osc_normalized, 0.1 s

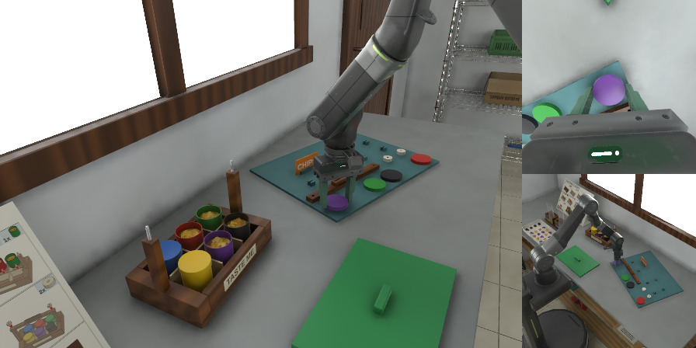R 573 -146 34, 0 0 -100, 64 76 0, 59. Base. Camera 299 574 526, 50 -72 -48, -84 -54 -5

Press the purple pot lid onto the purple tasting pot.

[0.037, 0.101, 0.078, 0.000, 0.000, 0.000, 0.12, 0.000, 0.000, 0.000]
